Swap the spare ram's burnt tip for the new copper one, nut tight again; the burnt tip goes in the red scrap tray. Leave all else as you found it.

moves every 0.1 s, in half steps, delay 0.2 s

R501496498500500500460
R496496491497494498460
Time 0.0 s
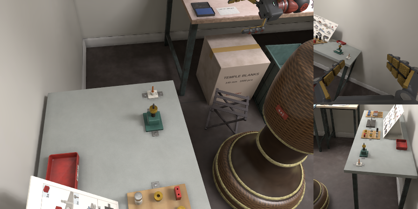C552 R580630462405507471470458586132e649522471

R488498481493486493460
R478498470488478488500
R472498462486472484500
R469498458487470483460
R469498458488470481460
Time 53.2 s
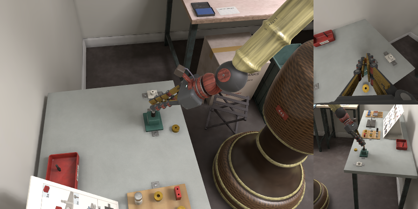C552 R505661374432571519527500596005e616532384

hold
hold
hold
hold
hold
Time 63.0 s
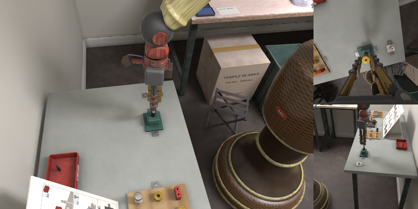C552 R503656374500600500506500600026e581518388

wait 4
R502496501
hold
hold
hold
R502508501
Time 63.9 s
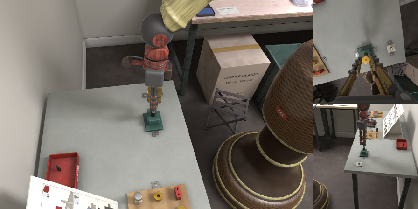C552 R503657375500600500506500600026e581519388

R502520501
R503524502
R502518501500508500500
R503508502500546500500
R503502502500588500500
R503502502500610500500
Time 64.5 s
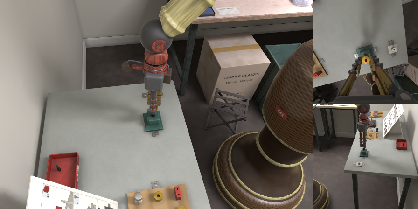C552 R503662375500600500508500600026e579521388

R503500502500614500500
R503500502500616500500
R503500502500616500500
R503500502500616500500
R503500502498616499500
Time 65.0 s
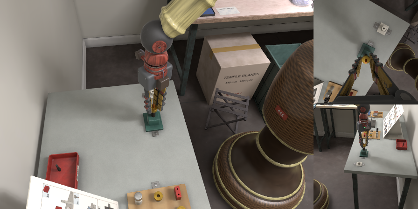C552 R503662375500600500578500563026e579521388

R503500502498616499500
R503500502500616500500
R503500502500616500500
R503500502498616499500
R503500502498616499500
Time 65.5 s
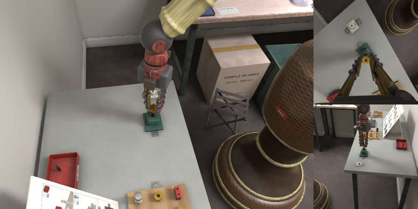C552 R503662375500600500589500455026e579521388

R504500500498616499500
R504500500498616499500
R504500500498616499500
R504500500498616499500
R504500500498616499500
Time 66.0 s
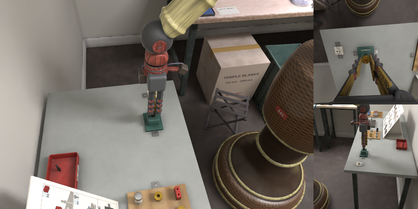C552 R503662375500600500506500400026e579522388

R504500500498616499500
R503500502498616499500
R503500502498616499500
R503500502500616500500
R502500501500616500500
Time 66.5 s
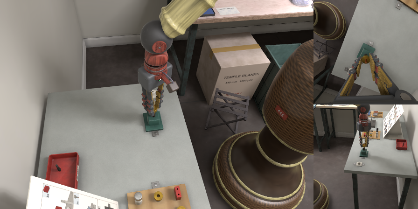C552 R503662375500600500423500436026e579522388

R502498501500616500500
R502498501500618500500
R502498501500616500500
R503498502500616500500
R503498502500608500510
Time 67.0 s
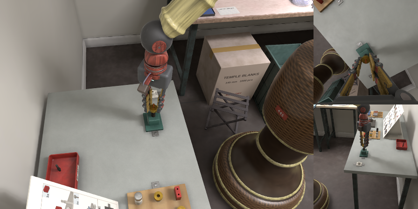C552 R503662375500600500410500544026e579522388

R503498502500570500509
R503498502500528500500
hold
R502498501500492500500
R500496500500454500500
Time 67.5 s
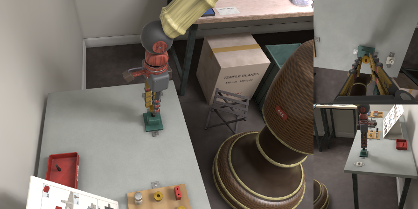C552 R503662375500600500463500593027e580522388

R502496501500412500500
R502496501500390500500
R502496501499384502500
R503496499499384502500
R503496499500384500500
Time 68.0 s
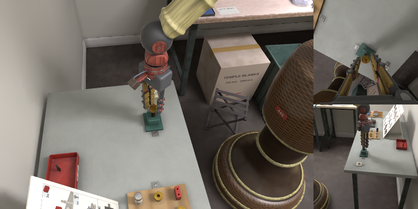C552 R503663375500600500422500562035e579522388

R502496501500386500500
R502498501500386500500
R502498501502384501500
R503496499502384501500
R503496499500384500500
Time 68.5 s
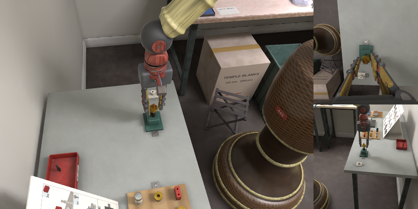C552 R503662375500600500407500464035e580522388

R502496501500386500500
R502498501500386500500
R502498501500384500500
R502498501500384500500
R502496501499386502500
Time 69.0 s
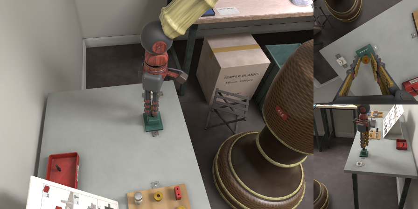C552 R503662375500600500474500403035e580522388

R502496501499386502500
R503496502500384500500
R502496501502384501500
R501496498502384501500
R503496499500384500500
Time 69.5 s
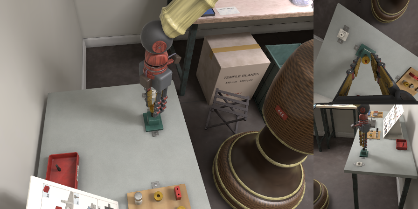C552 R503663375500600500578500437035e580523388

R502496501500386500500
R502496501499386502500
R502496501499384502500
R502496501500384500500
R502496501500386500500
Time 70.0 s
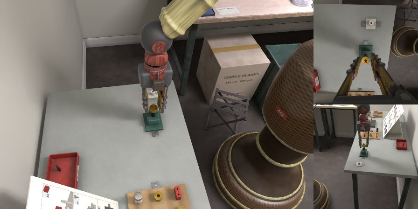C552 R503663375500600500597500525035e580523388

R503498499500386500500
R504498500499392502465
R503496499499430502500
R502496501500472500500
Re484500495
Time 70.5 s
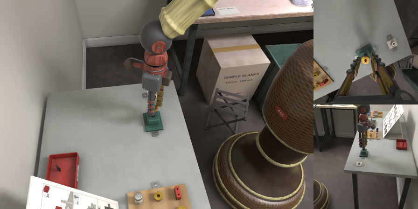C552 R503663375500600500519500598035e580523388

Re484498495
Re487498494
Re489500495
Re489500495
Re489500495
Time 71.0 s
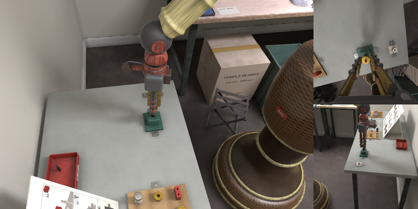C552 R503662375500600500506500600027e580523388

Re489500495
Re489500495
Re489500495
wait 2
R503498502502546501500
R503498502500592500500
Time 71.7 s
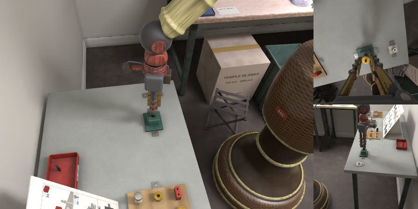C552 R503662375500600500506500600026e580523388

R503498502500614500500
R503496502500616500500
R503496502500616500500
R503496502501614498500
R503496502498614499500
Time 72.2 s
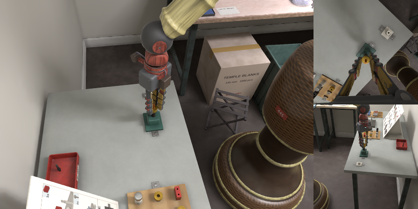C552 R503662375500600500572500570026e580522388

R503496502498616499500
R503496502499616497500
R503496502501616498500
R503496502501616498500
R503496502498614499500
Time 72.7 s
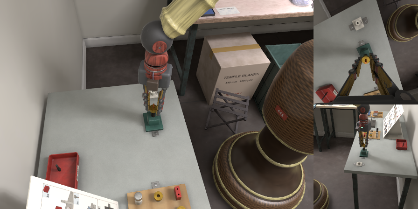C552 R503663375500600500596500474026e580523388

R503496502498614499500
R503496502498616499500
R503496502499616497500
R504496500498616499500
R504496500498616499500
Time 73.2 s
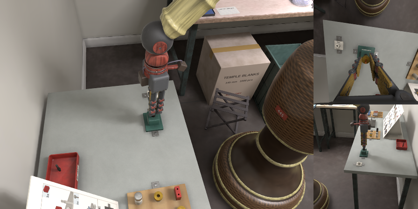C552 R503663375499600500526500403026e580523388

R504496500498614499500
R503496502498614499500
R503496502498616499500
R503496502498616499500
R503496502500616500500
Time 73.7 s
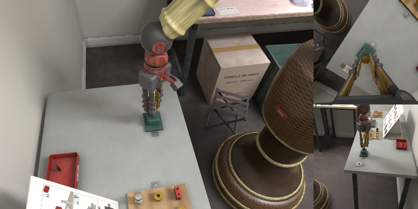C552 R503663375500600500430500429026e580523388

R503496502500616500500
R503494502500614500500
R502494501500614500500
R502494501500616500500
R502494501500616500500
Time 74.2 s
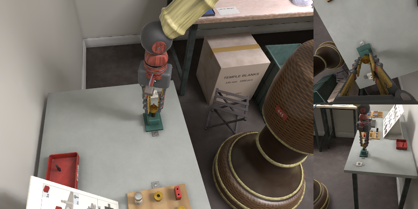C552 R503663375500600500403500525026e580523388

R503494502500608500510
R503494502500570500509
R503494502500528500500
hold
R500496500500492500500
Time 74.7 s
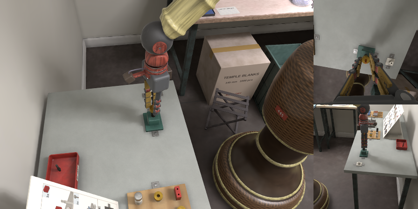C552 R503663375500600500461500592027e581523388

R498498499500454500500
R501498498500412500500
R503496499500390500500
R504496500500386500500
R502496501500384500500
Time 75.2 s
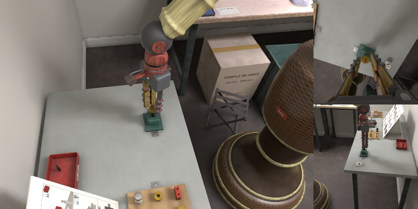C552 R503663375500600500436500577035e580523388

R502496501500384500500
R502496501499384502500
R502496501499384502500
R502496501500386500500
R502496501502386501500
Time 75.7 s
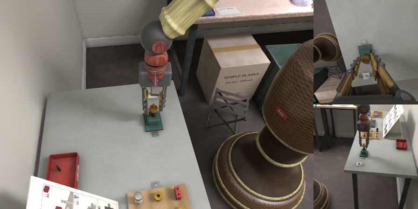C552 R503662375500600500401500483035e581523388

R503498499500384500500
R503498499500384500500
R502498501500386500500
R503496502500386500500
R502496501499384502500
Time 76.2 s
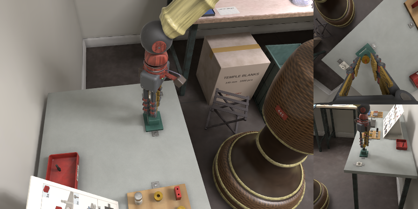C552 R503663375500600500465500406035e581524388

R502496501499384502500
R502496501502384501500
R502496501502386501500
R503498499500386500500
R503496499500384500500
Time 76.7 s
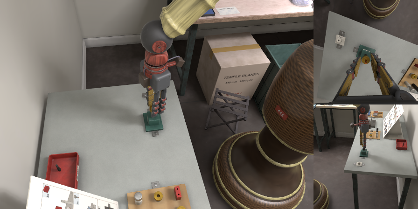C552 R503663375500600499555499416035e581524389

R502496501499384502500
R502496501499384502500
R502498501500386500500
R502496501502386501500
R503496499502384501500
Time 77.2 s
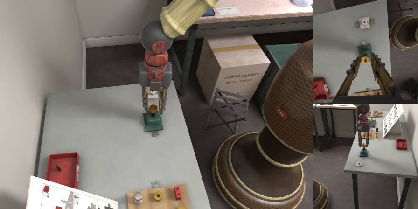C552 R503663375500600500599500515035e581524389

R503496499499384502500
R503498499500386500500
R503498502500394500465
R502498501500430500500
R502496501500472500500
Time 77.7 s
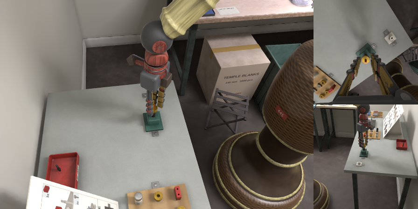C552 R503662375500600500537500593035e581524388

hold
hold
hold
hold
hold
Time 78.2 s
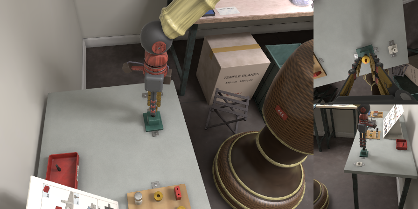C552 R503662375500600500506500600027e581524388

R503496502500546500500
R503496502500592500500
R503496502500614500500
R503496502500616500500
R503496502500616500500
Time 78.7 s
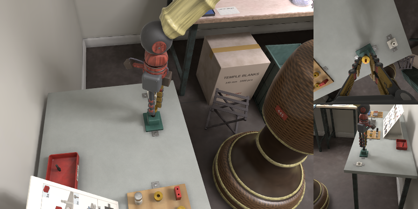C552 R503663375500600500527500596026e581524388

R503496502500616500500
R503496502500616500500
R503496502500616500500
R503496502500616500500
R503496502500616500500
